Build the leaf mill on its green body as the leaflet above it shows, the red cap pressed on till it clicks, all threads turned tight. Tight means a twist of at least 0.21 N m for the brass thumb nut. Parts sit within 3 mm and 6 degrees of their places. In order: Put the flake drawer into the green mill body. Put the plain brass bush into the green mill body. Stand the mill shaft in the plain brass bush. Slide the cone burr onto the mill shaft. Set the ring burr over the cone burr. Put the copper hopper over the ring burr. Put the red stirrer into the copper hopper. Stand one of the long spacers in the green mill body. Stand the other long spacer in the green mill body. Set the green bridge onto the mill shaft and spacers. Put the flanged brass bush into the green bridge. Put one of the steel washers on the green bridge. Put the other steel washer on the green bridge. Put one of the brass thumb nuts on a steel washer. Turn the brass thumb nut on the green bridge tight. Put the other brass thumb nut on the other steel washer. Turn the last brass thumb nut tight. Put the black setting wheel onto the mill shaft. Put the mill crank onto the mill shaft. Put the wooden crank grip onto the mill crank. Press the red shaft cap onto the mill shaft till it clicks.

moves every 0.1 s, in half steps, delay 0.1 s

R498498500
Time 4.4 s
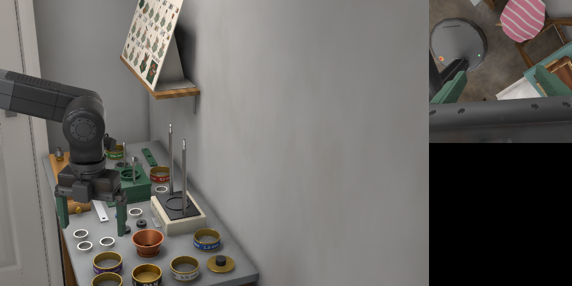C524 R445659486500600500598500481110e361563490

B502501500
B506503500
B513506500
R496500504 B520509500
B526512500
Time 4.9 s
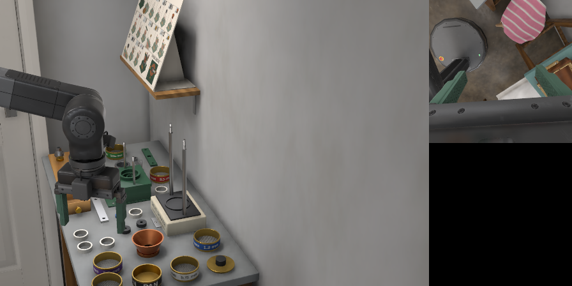C524 R444659491500600500598500481110e359563495

B531515500
B537518500
B542520500
B547522500
B551524500
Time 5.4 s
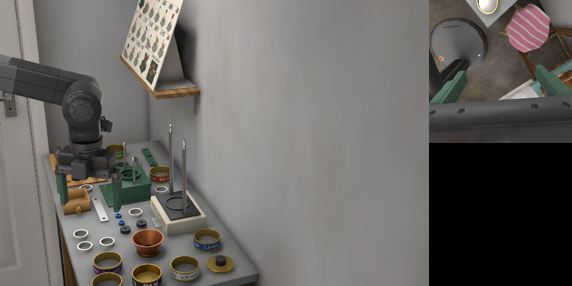C524 R438659514500600500598500481110e354563518

B554526500
B557528500
B560529500
B562530500
B563530500
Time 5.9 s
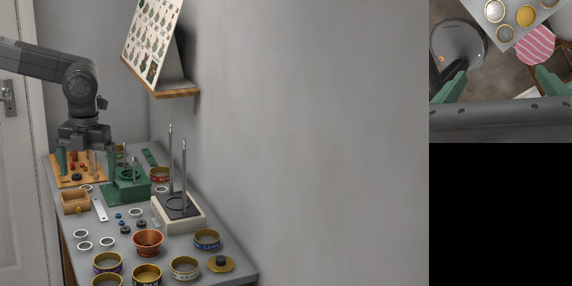C524 R429659549500600500598500481110e345563553

B564530500
B564530500
B563530500
B561530500
B559529500
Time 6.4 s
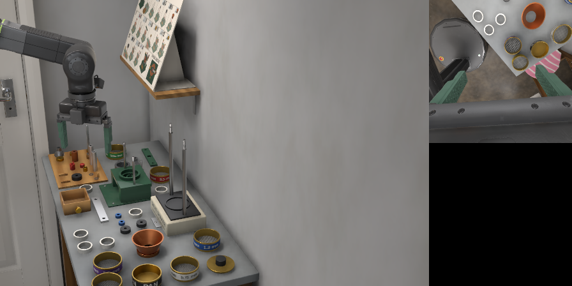C524 R421659583500600500598500481110e337563583

B557527500
B553525500
B549523500
B545522500
B540520500
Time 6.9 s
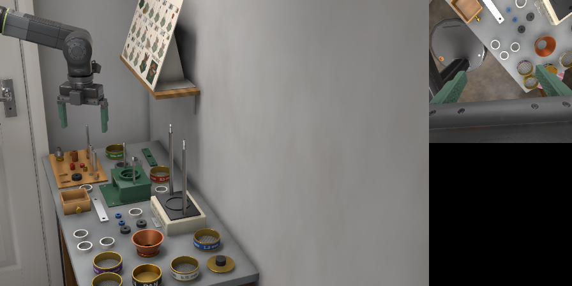C524 R412659618500600500598500481110e327563622

B535517500
B530514500
B524511500
B517508500
B510505500
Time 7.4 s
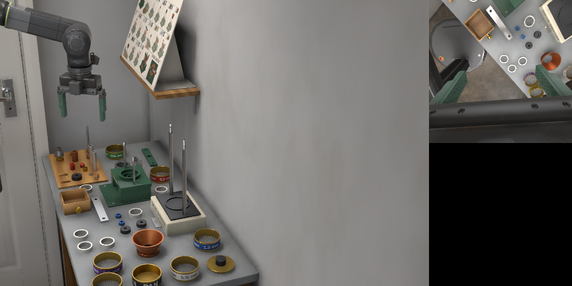C524 R408659634500600500598500481110e323563636

hold
hold
hold
hold
hold
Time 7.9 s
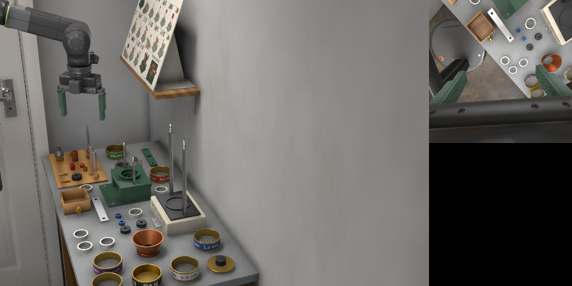C524 R407659635500600500598500481110e323563639

R498500500
R498508500e500508500
R498518500e500520500
R498526502e500530500
R498534502e500536500
R498544500e502540500
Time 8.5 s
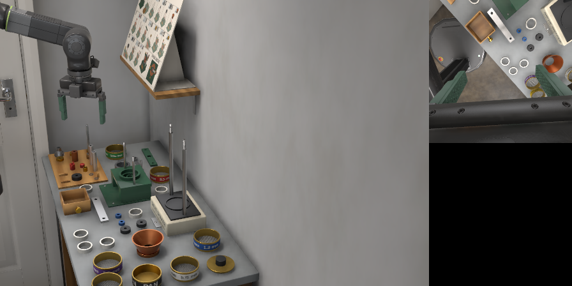C524 R407664635500600500598500481110e323569639

R498552500e506542501
R498546500e504540500
R498538502e500540500
R498536500e498540500
R498540500e500540500
